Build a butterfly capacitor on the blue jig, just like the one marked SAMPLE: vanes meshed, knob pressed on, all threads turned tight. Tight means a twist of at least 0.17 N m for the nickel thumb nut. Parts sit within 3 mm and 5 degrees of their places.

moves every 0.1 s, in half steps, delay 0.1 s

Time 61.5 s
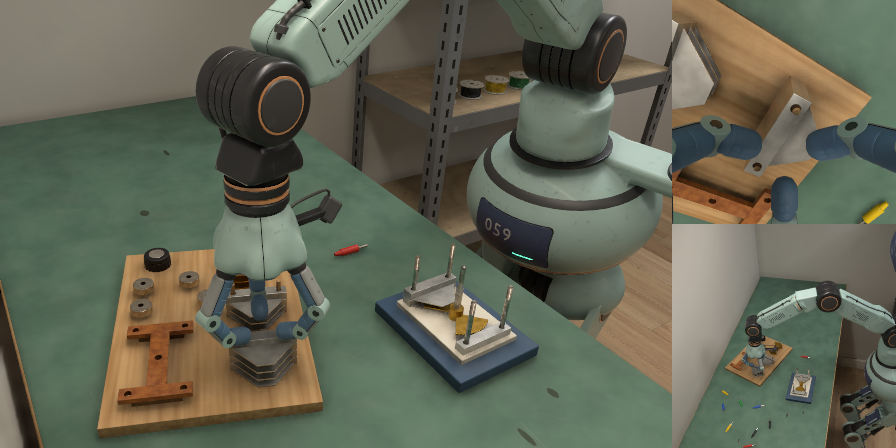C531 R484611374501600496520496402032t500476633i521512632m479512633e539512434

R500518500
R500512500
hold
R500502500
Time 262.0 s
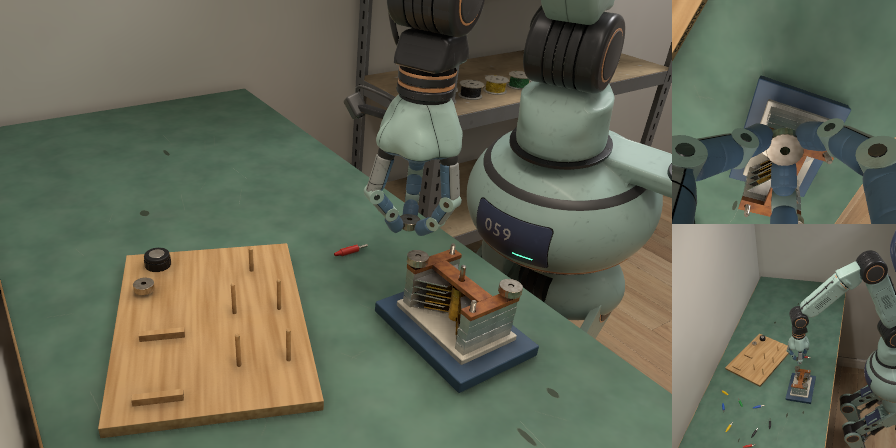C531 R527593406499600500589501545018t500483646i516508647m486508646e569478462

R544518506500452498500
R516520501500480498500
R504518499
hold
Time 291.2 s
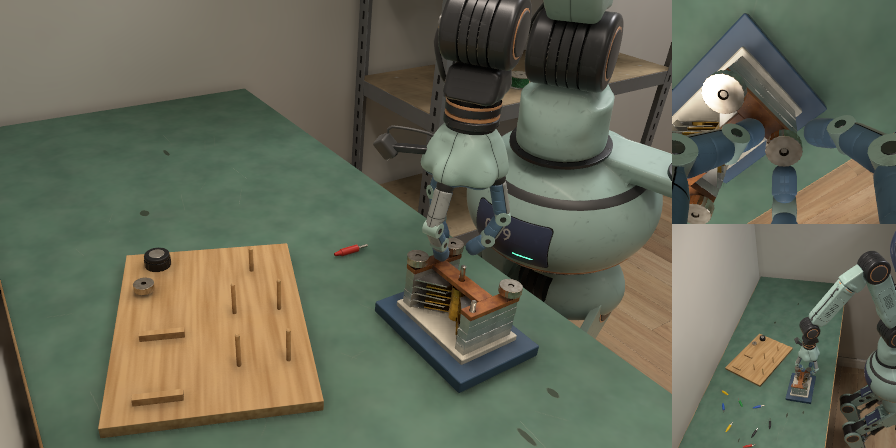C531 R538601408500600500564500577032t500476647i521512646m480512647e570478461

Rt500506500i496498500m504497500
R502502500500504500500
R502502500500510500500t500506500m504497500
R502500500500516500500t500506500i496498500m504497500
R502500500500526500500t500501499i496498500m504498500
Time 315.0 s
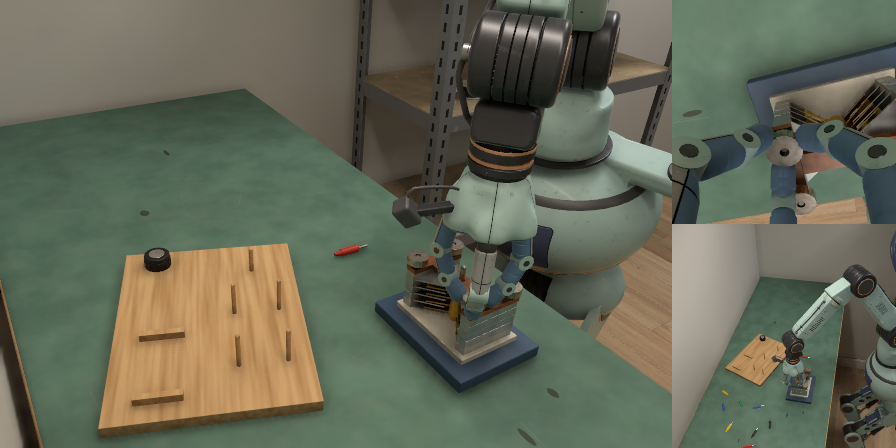C531 R539601380500600500522500598019t500484647i515509647m484509646e566486445

Rt500507497i491497496m509495496
R502498500500496500500t500502499i497499499m503498499
R502498500500490500500t500499500i501500500m499500500
R502498502500484500500t500497500i502501500m497501500
R500500502500472500500t500495500i504502500m495502500
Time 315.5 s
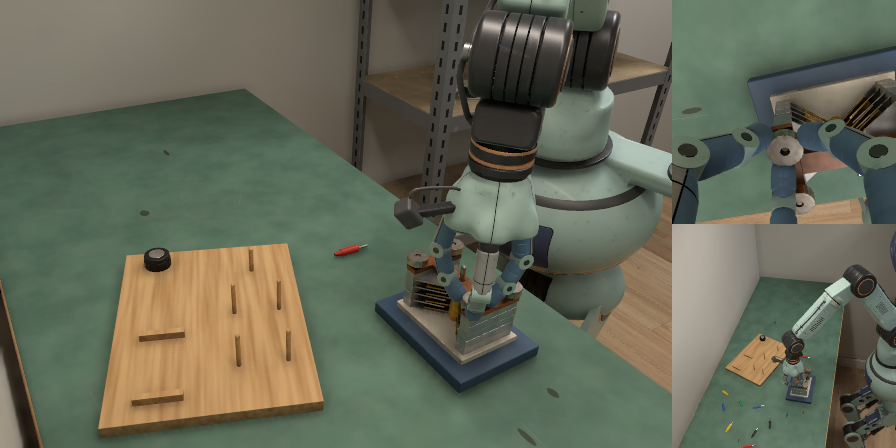C531 R539601380500600500517500598022t500482647i516510647m483509647e566486445

R500500500500438500500t500494499i505503499m495503499
R500500500500402500500i503502500m498502500
R500500500500386500500t500498500
R498500500500382500500
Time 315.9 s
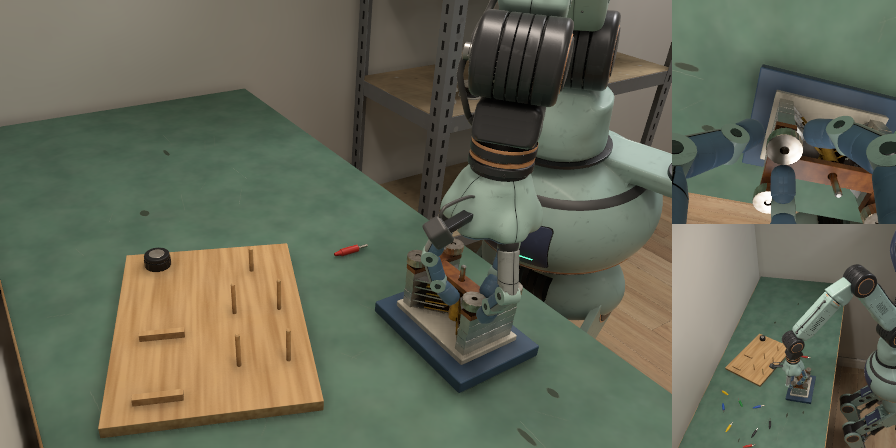C531 R539601380500600500463500593032t500476646i520512647m479512646e567486445

R498500500500380500500
R498500500500380500500
R500500500500380500500
R500500500500382500500
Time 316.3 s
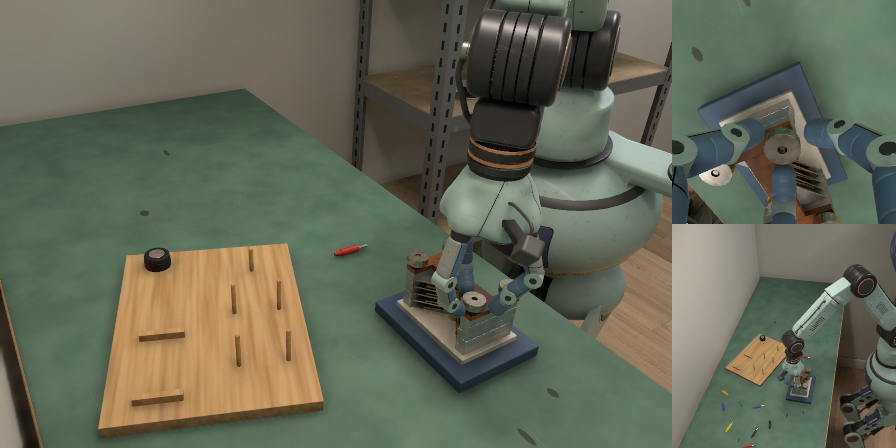C531 R539601380500600500404500528032t500476647i521512647m479512647e566486445

R500500500500384500500
R500500500500384500500
R500500500500384500500
R500500500500384500500
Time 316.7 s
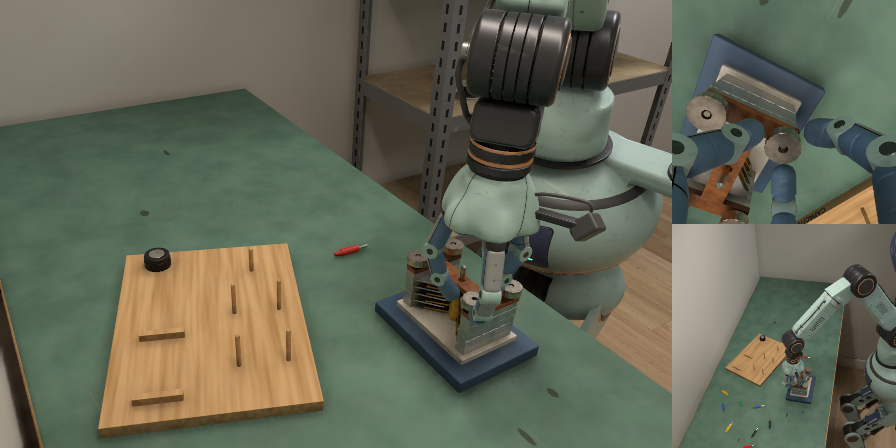C531 R539601380500600500418500443032t500476647i521512647m479512647e566486445

R500500500500380500500
R500500500500380500500
R498500500500382502500
R498500500500384502500
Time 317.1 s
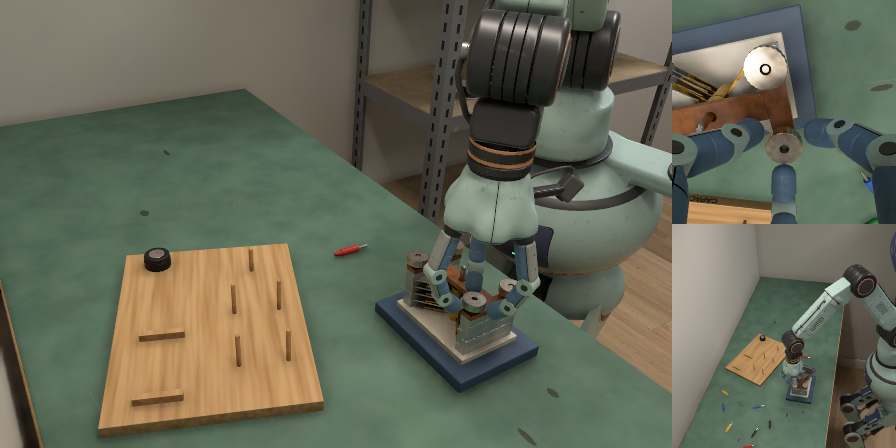C531 R539601380500600500494500400032t500476647i521512647m479512647e566486445

R500500500500382500500
R502500500500382500500
R500500500500382500500
R500500500500382500500
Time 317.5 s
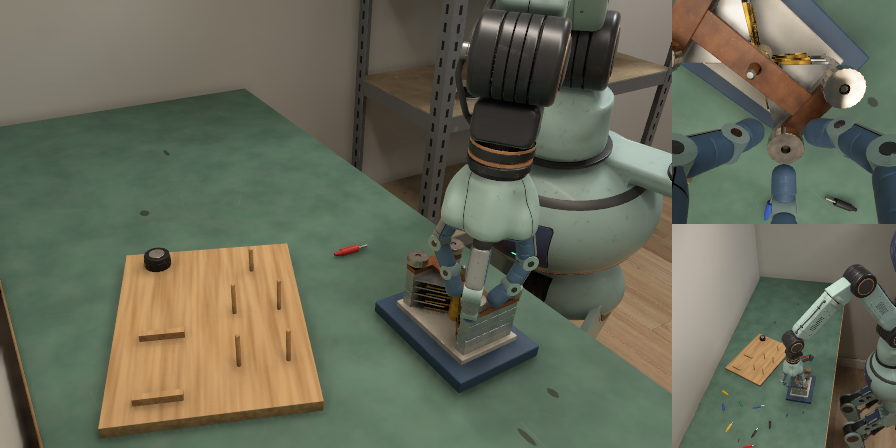C531 R539601380500600500574500432032t500476647i521512647m479512647e566486445

R500500500500380500500
R500500500500382500500
R500500500500382500500
R500500500500382502500
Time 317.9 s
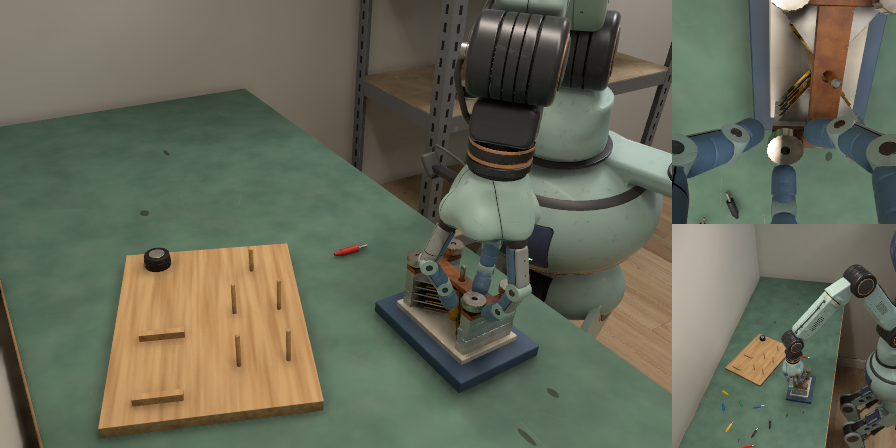C531 R539601380500600500599500516032t500476647i521512647m479512647e566486445

R500502500500382502500
R500502500500390500500
R500500500500430500500
hold
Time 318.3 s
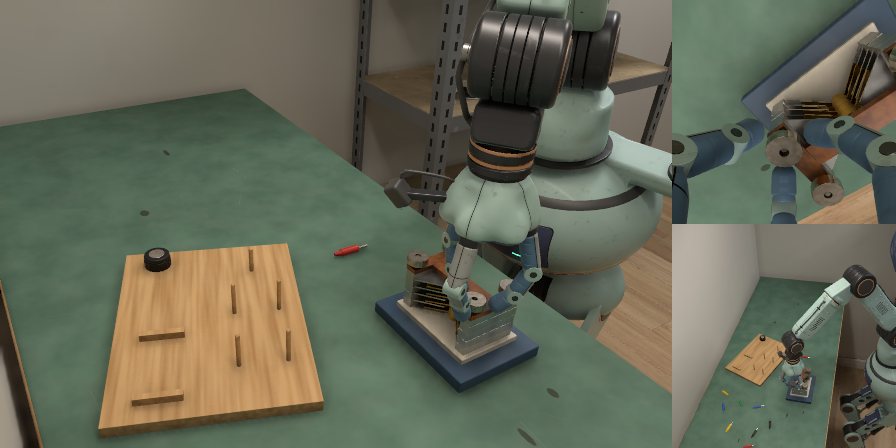C531 R539601380500600500555500583032t500476647i521512647m479512647e566487444

hold
R500500500500500498500
hold
R500500500500500500500
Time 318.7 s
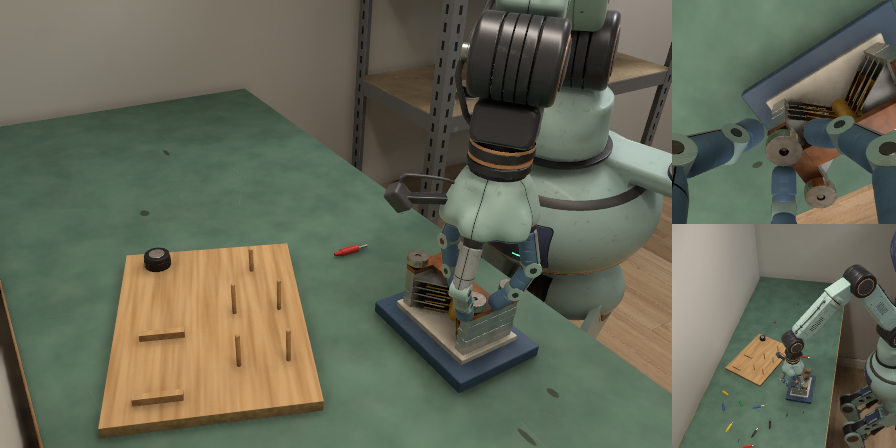C531 R539601380500600500552500586032t500476647i521512647m479512647e566487445

Rt500506500i495497500m505497500
R502500500500504500500
R502502500500508500500t500506500i495497500
R502502500500514500500t500506500i495497500m505497500
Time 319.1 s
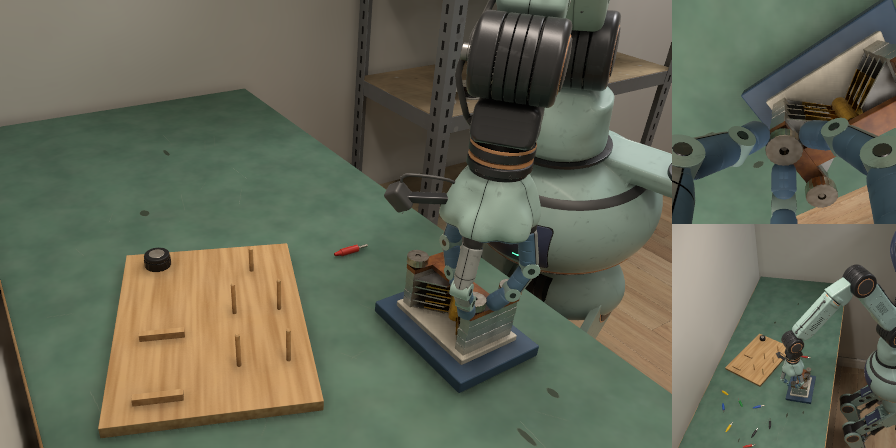C531 R539601380500600500553500585023t500481647i517510647m483510647e566487445

R500500500500528500500t500501500i497498500m501500500
R500500500500564500500t500504498i495497497m505497498
R500502500500600500500t500507496i490495494m509494495
R500500500500614500500t500510495i487494493m512492493
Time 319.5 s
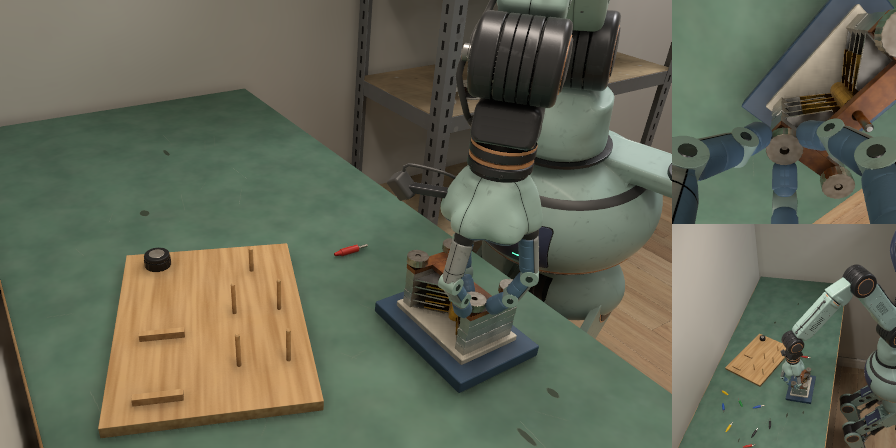C531 R539601380500600500580500560020t500482647i516509647m484510647e566486445

R500500500500618500500m511493494
R500500500500618500500m510493494
R500498500500618500500
R500498500500620500500
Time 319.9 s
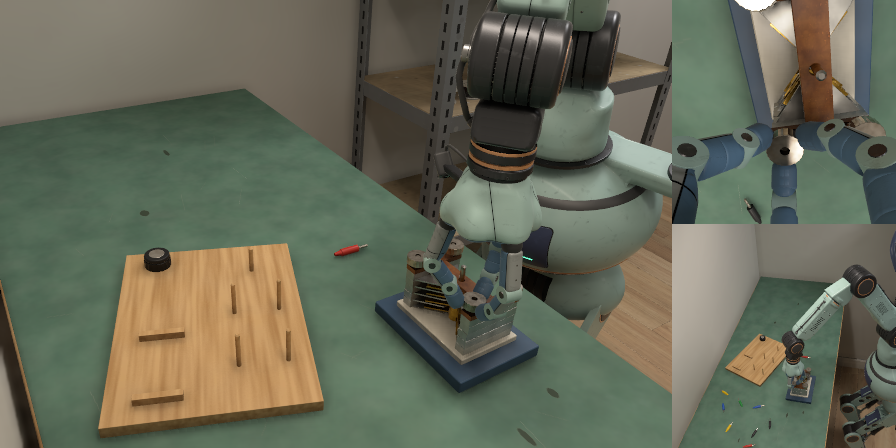C531 R539601380500600500597500476019t500483647i516509647m485509646e566487445

R502498500500618500500
R502498500500620500500
R500498500500620498500
R500498500500618498500
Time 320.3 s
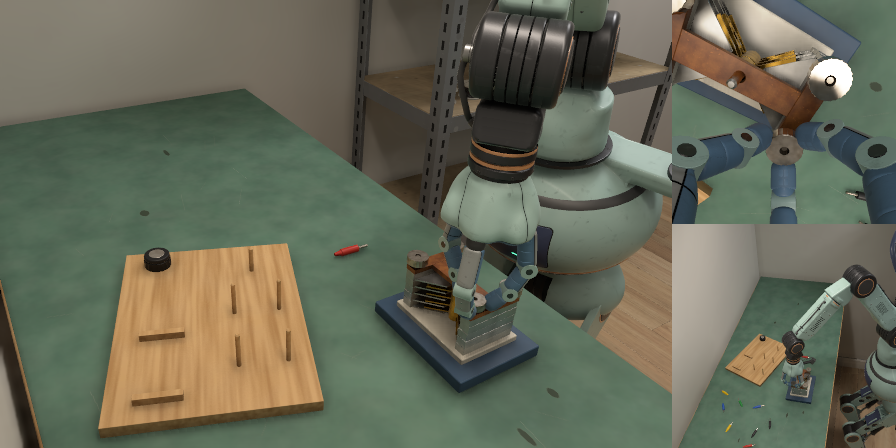C531 R539601380499600500541500409019t500483647i515508647m485508646e566486445

R500498500500620500500
R502498500500616500500
R502498500500616500500
R500498500500618500500
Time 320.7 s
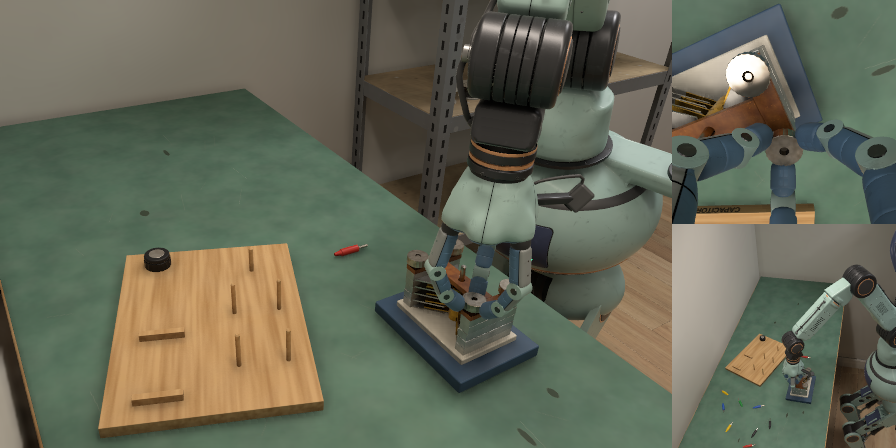C531 R539601380500600500454500411019t500483647i515509647m484508646e566487445

R500498500500618500500
R500498500500620500500
R500498500500618500500
R500498500500620500500
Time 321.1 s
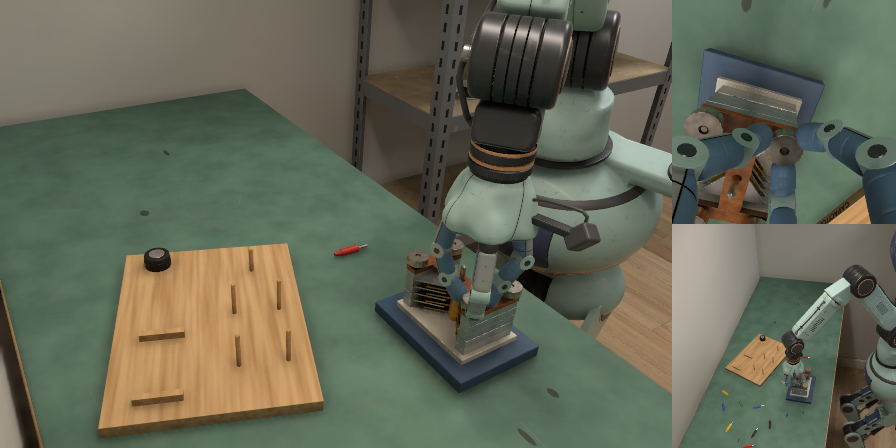C531 R539601380500600500402500480019t500483647i515509647m484508646e566487444

R500498500500618500500
R500498500500618500500
R500498500500620500500
R500498500500620502500
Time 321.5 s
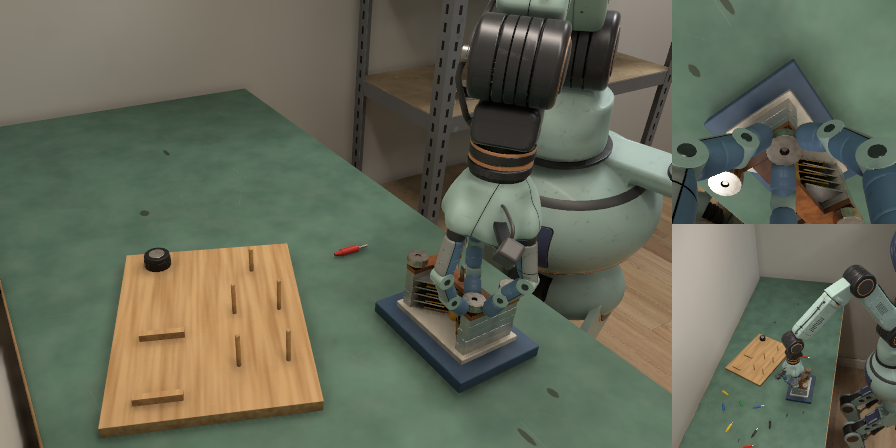C531 R539601380500600500424500565019t500483647i515509647m484508646e566487444

R500498500500618502500
R500498500500618500500
R500498500500610500500
R500498500500570500500
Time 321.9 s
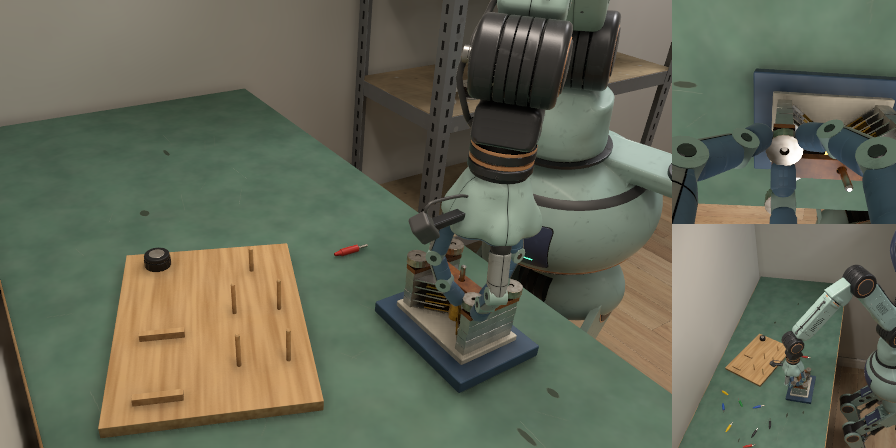C531 R539602380500600500502500600019t500483647i515509647m484508646e566487444

R500498500500526500500
Rt500507497i490495495m509496496
Rt500506497i492496496m507497497
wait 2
Ri491496496
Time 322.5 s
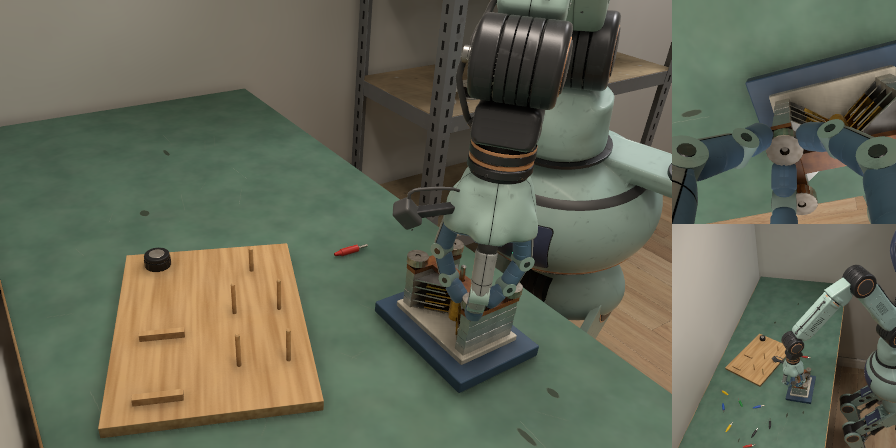C531 R539601380500600500522500597020t500483646i515509647m484509647e566487444

R500496500
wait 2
R500496500500496500500t500505498i493497497m506497497
R500494500500490500500t500502499i498499499m502499499
R500494500500486500500t500499500i501500500m499501500
R500496500500474500500t500497500i503501500m497502500
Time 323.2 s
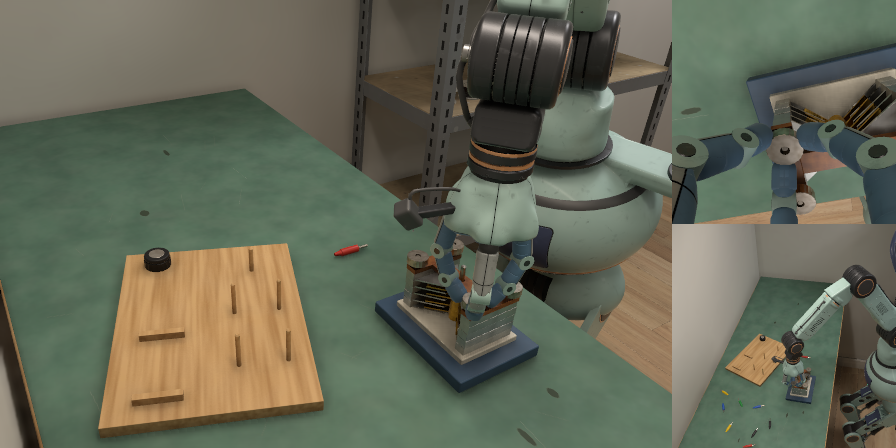C531 R539601380500600500519500598020t500483646i516510647m484509647e566487444

R500498502500438500500t500495500i504502500m496502500
R500500502500402500500
R500502500500384500500i503501500m498501500
R500502500500382500500
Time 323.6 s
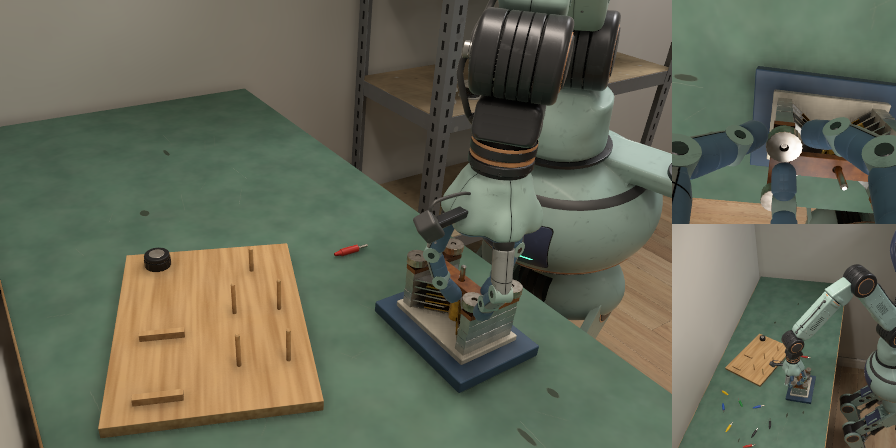C531 R539601380500600500474500597029t500478646i519511647m480511647e567486445

R498500500500380500500t500499500
R498500500500382498500
R500500500500384498500
R500500500500382500500
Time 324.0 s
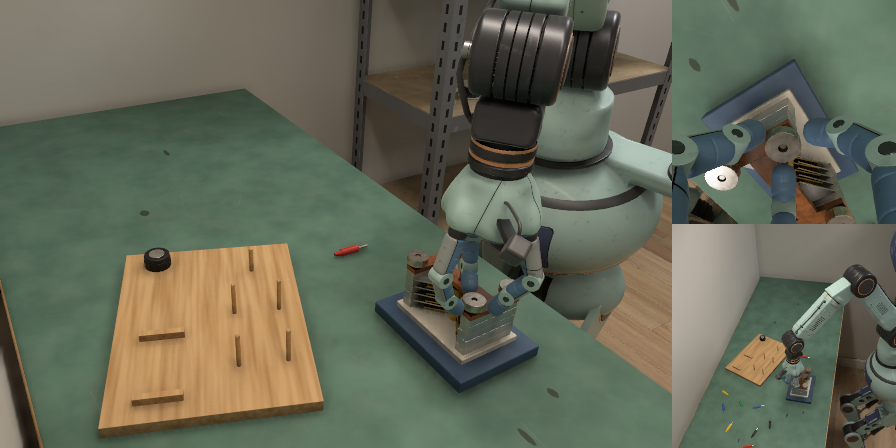C531 R539601380500600500408500540031t500477647i521512647m480512647e566486445

R500500502498382500500
R500500502500380500500
R498500500500382500500
R500500498500380500500
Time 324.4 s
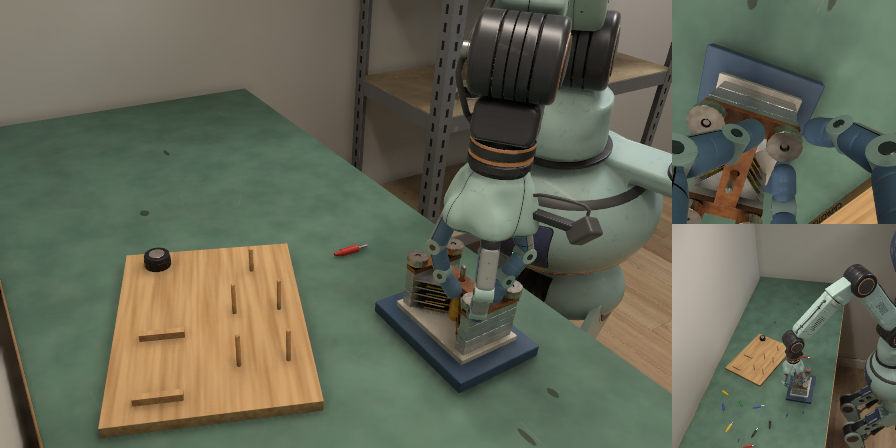C531 R539601380500600500411500454031t500477647i521512647m480512647e566486445

R500500500500380500500
R500500500500382500500
R500500500500382500500
R500500500500382500500
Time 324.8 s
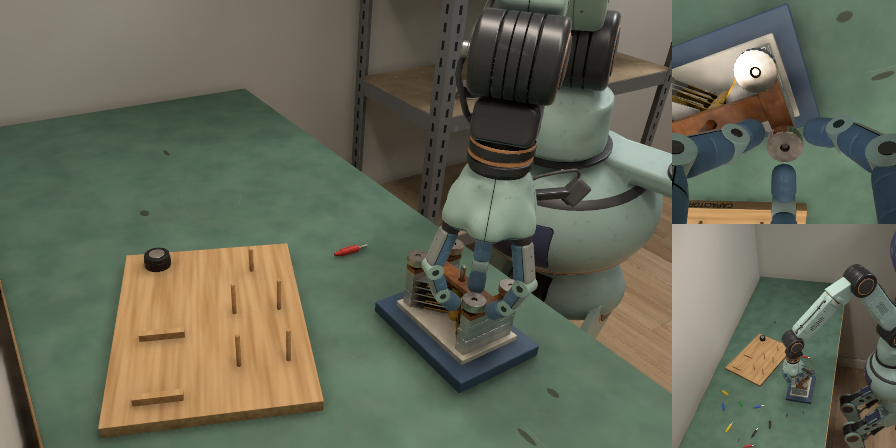C531 R539601380500600500482500402031t500477647i521512647m480512647e566486445

R500500500500382500500
R500500500500382500500
R500500500500380500500
R500500500500380500500
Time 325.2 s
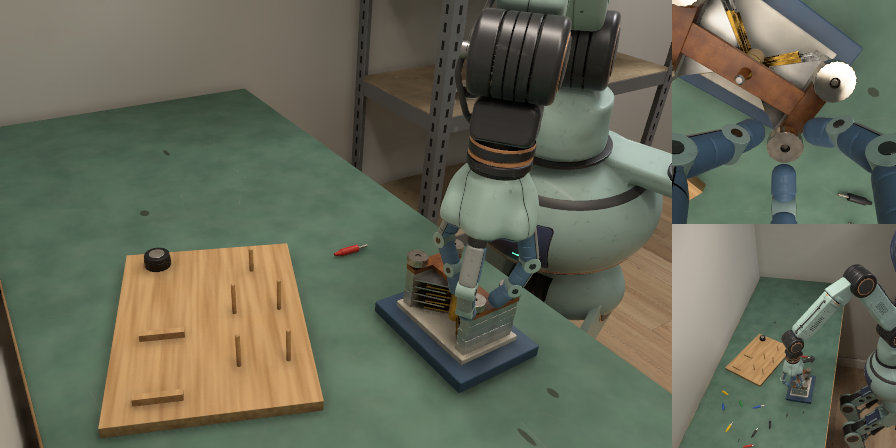C531 R539601380500600500565500424031t500477647i521512647m480512647e566486445

R500500500498382500500
R500500500498382500500
R500500500500380500500
R500500500500380500500
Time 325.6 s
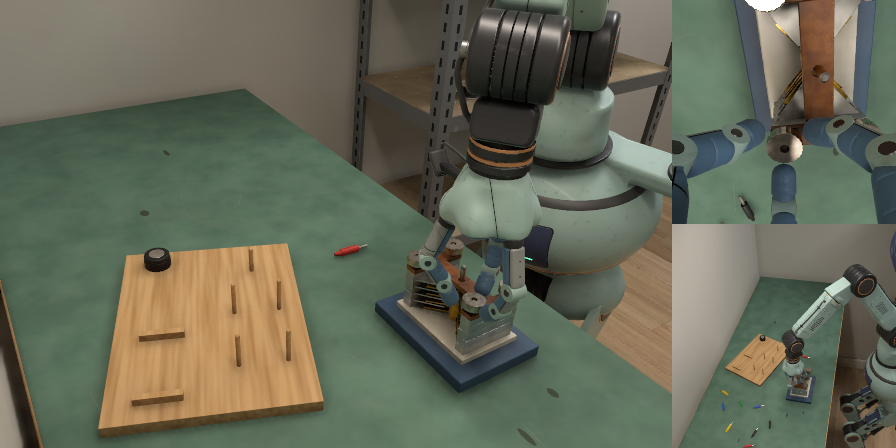C531 R539601380500600500600500504031t500477647i521512647m480512647e566486445

R500502500500382500500
R500502500498390500500
R500502500498432500500
R500500500500478500500
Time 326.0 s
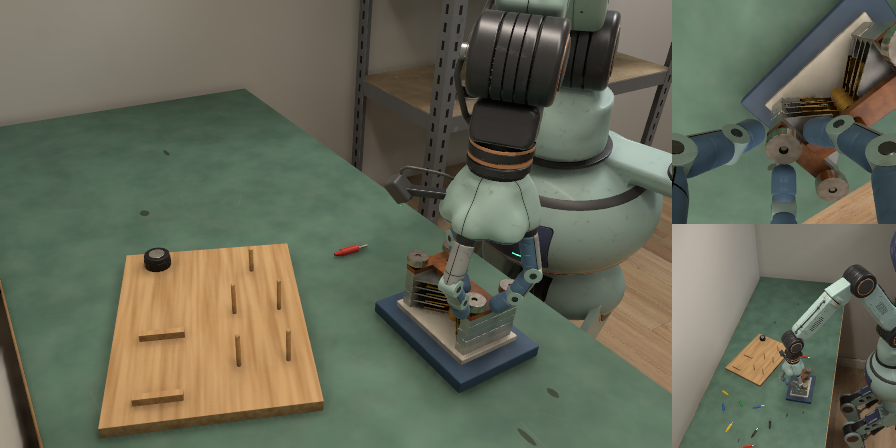C531 R539601380501600500560500580031t500477647i521512647m480512647e566486445

hold
R500500500
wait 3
R500502500
hold
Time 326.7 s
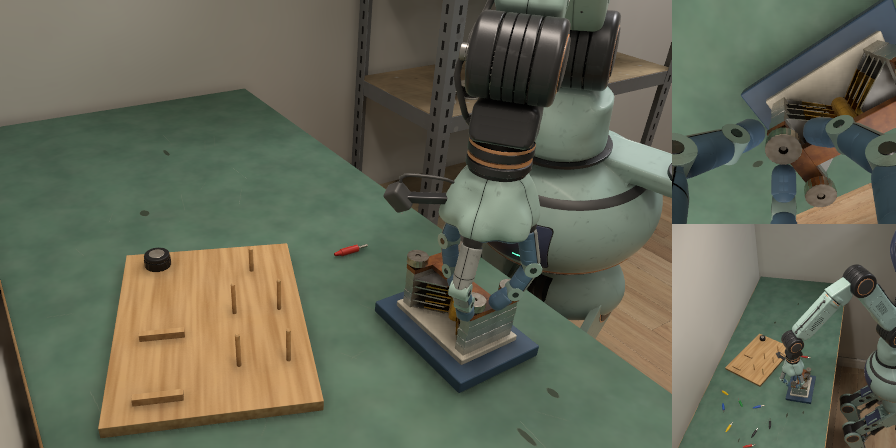C531 R539601380501600500552500585031t500477647i521512647m480512647e566486445

hold
hold
R500500500500502500500t500505500i494497499m505497500
R500500498500508500500
R500500498500516500500t500505500
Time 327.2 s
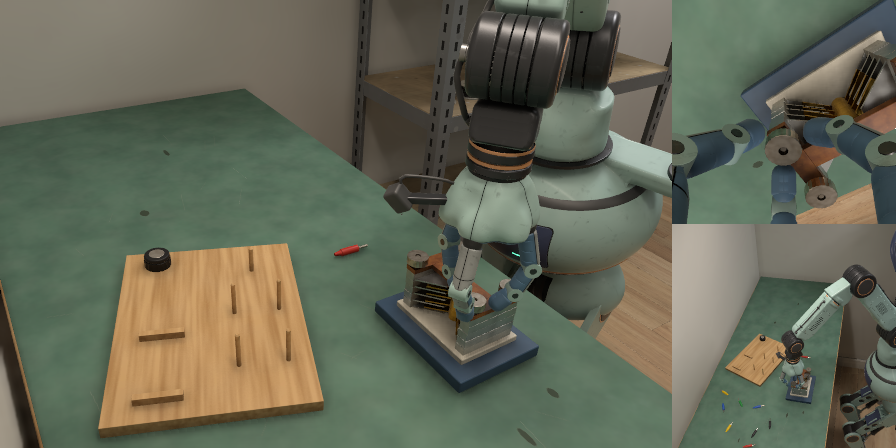C531 R539601380501600500553500585030t500477647i520511647m480511647e566487445

R500500500500528500500t500505500i496498500m505497500
R500500500500562500500t500505500i500501500m501500500
R500500500500598500500t500502499i497499499m504498498
R500502500500614500500t500504497i492497496m507494495
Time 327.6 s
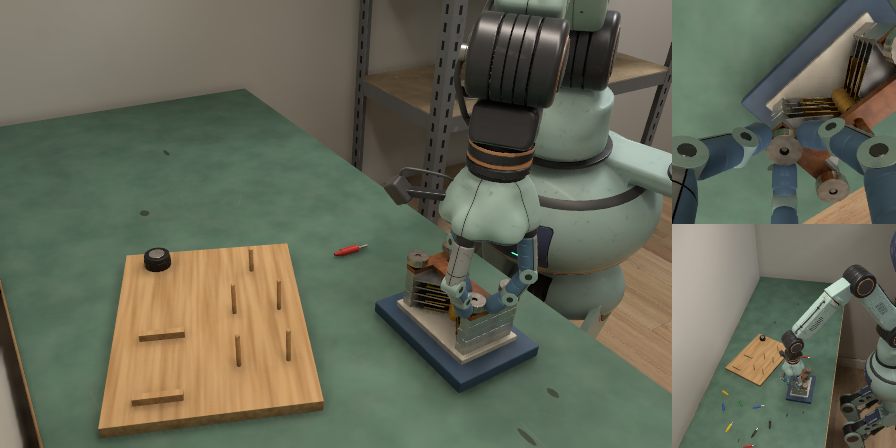C531 R539601380501600500574500568021t500483647i517509647m484510648e566487445

R502502500502620500500t500507496i487494494m511491494
R500500500502620500500t500508496i487494494m511491494
R500500500500620500500
R500500500500616500500
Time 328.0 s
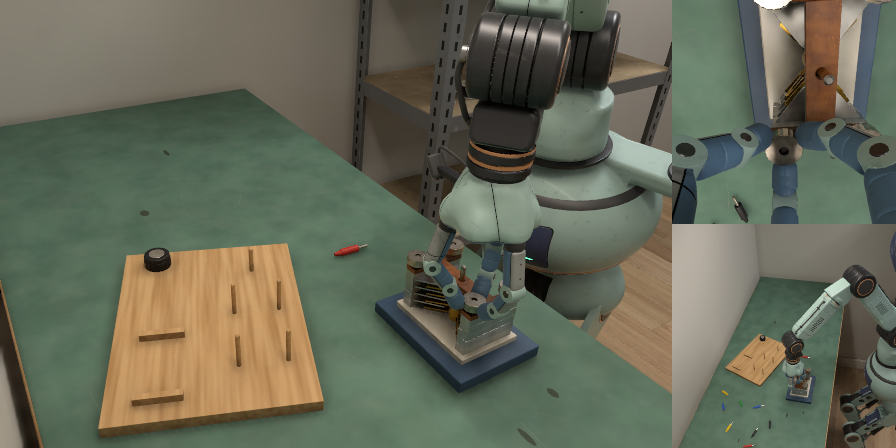C531 R539602380500600500599500486019t500483646i516508646m485509646e566487444

R500498500500620500500
R500500498502620500500
R500500498502618500500
R500498500500620500500
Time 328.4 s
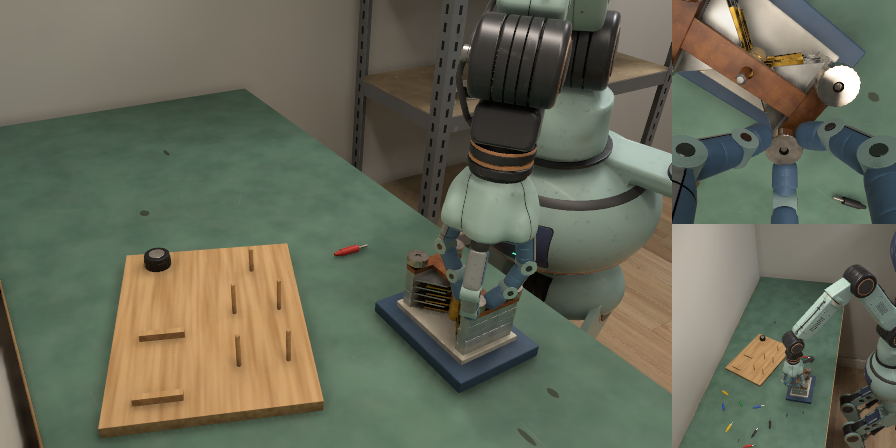C531 R539602380500600500551500414019t500483646i516508646m485509646e566487444

R500498500500620500500
R500500500500620500500
R500500500500616500500
R500498500500616500500
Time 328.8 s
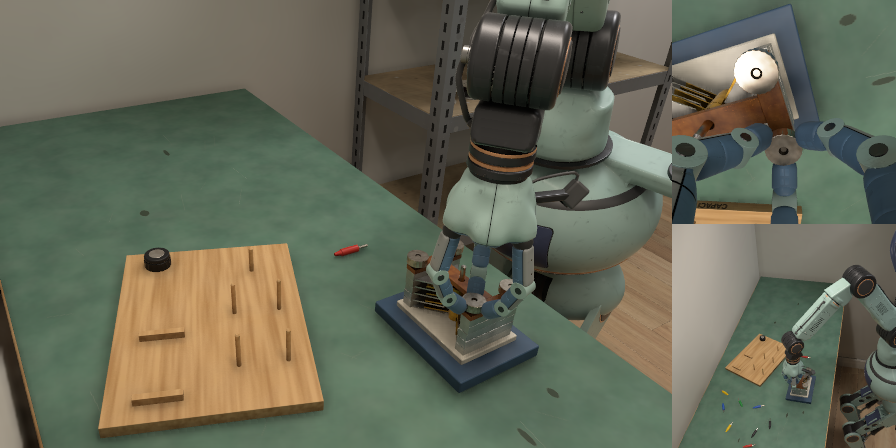C531 R539602380500600500464500407019t500483646i516508646m485509646e566487444

R500498500500618500500
R500498500500618500500
R500498500500618500500
R500498500500618500500
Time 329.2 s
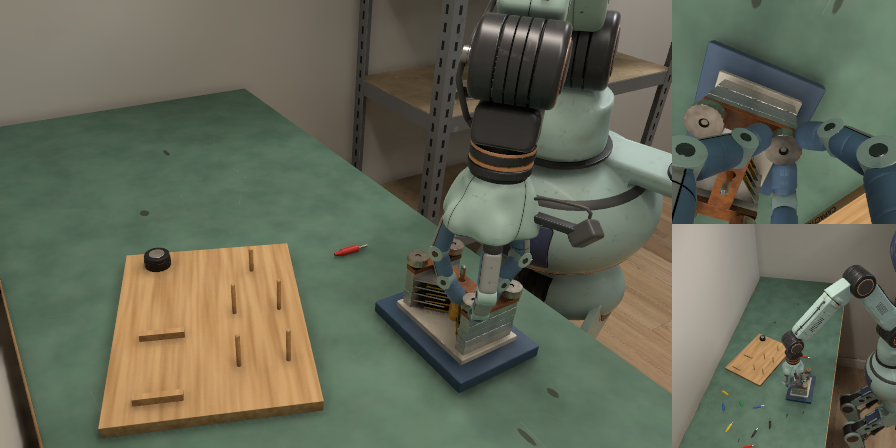C531 R539602380500600500405500470019t500483646i516508646m485509647e566487444

R500498500500618500500
R500498500500618500500
R500498500500618500500
R500498500500618500500
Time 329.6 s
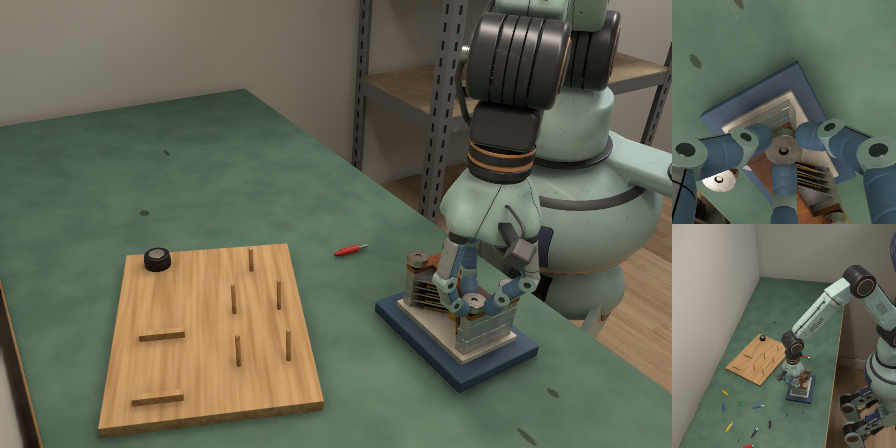C531 R539602380500600500417500555019t500483646i516508646m485509647e566487444

R500498500500620500500i488496494m510492494
R500498500500616500500
R500498500500610500500
R500498500500570500500
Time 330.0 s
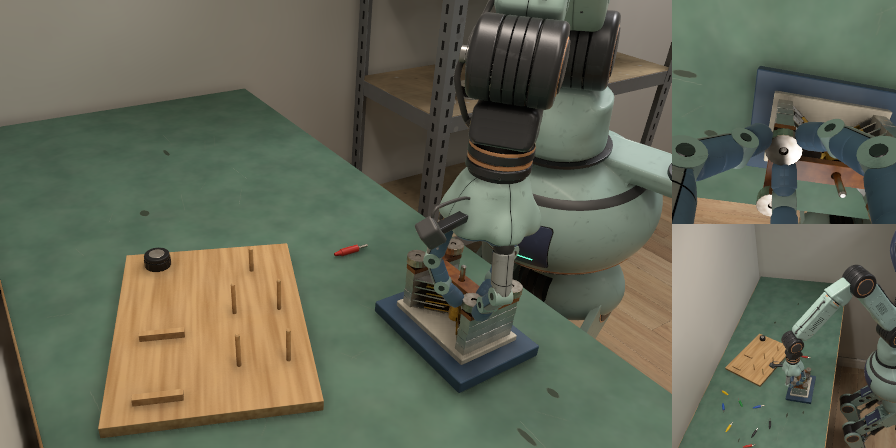C531 R539602380500600500491500600019t500483646i515509646m485509647e566487445

hold
R500498500500504500500t500507497i490496495m508493495
Rt500505498i492497497m507494497
hold
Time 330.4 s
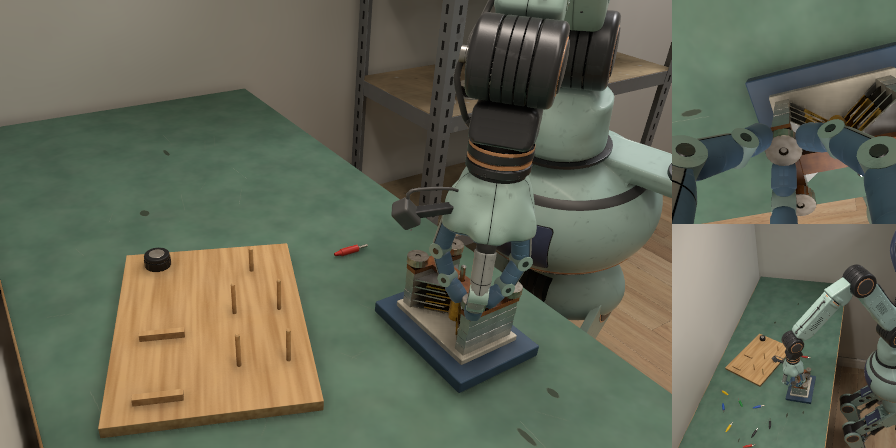C531 R539602380500600500522500598019t500483646i515509646m485509647e566487445

Rm507494496
hold
R500498500500498500500t500503499i496498498m504497498
R500498500500494500500t500501500i500500499m500500501
R500496500500488500500t500498500i502501500m498501500
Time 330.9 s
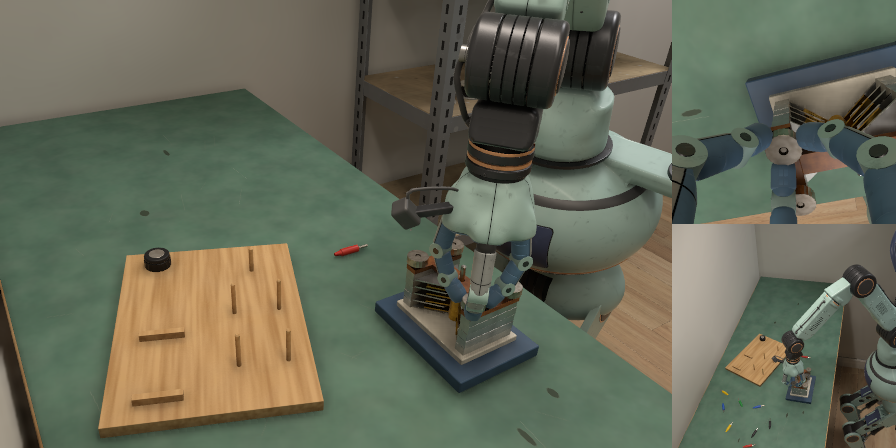C531 R539602380500600500522500598020t500482646i516509647m484509647e566487445

R500496500500482500500t500496500i504502500m496502500
R500498500500456500500t500495499i504502500m496502499
R500500500500418500500t500497500m496502500
R500500500500394502500t500498500m498501500
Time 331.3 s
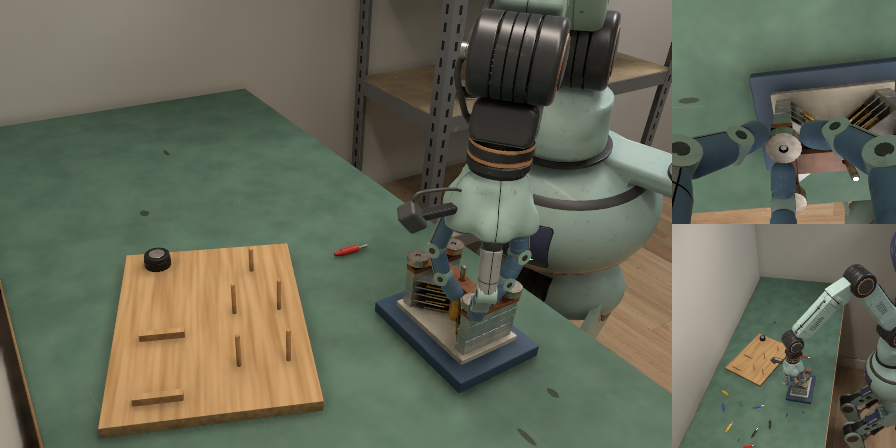C531 R539601380500600500502500600027t500479647i519511647m481510647e566486445

R500500500500386502500m500501500
R500500500500380500500
R500500500500382500500
R500500500500382500500
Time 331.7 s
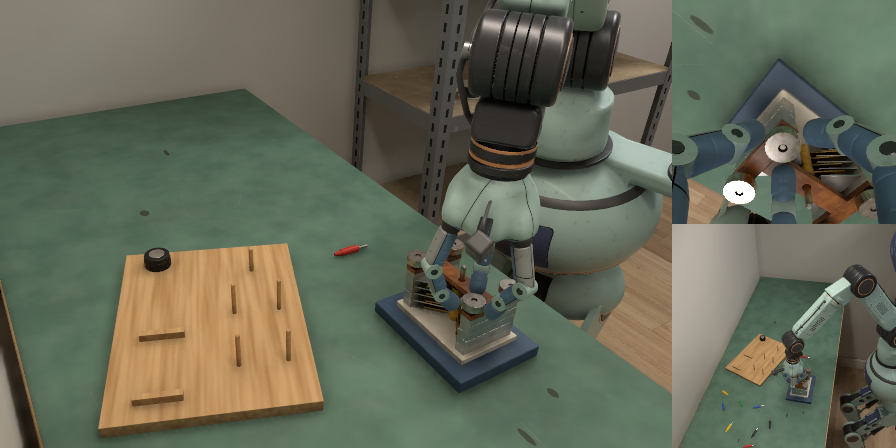C531 R539601380500600500427500568031t500477647i520512647m479512647e566486445

R500500500500380500500
R500500500500384500500
R500500502500382500500
R500500502500382500500
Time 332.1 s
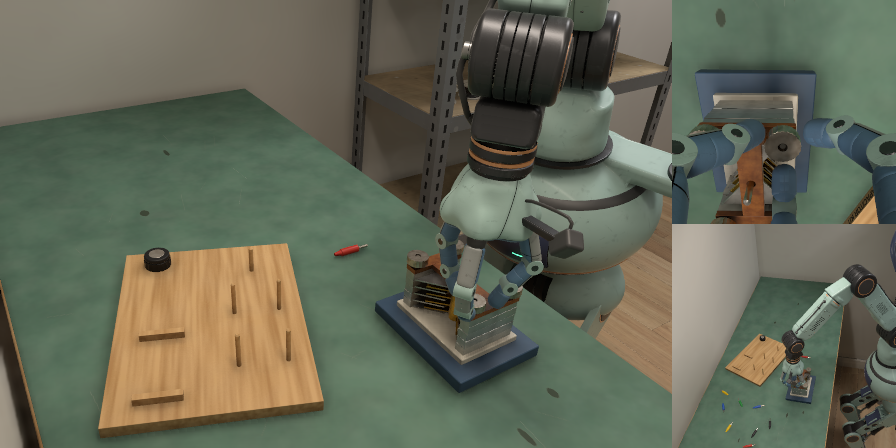C531 R539601380499600500401500485031t500477647i520512647m479512647e566486445

R500500500500384500500
R500500500500382500500
R500500500500380500500
R500500500500384500500
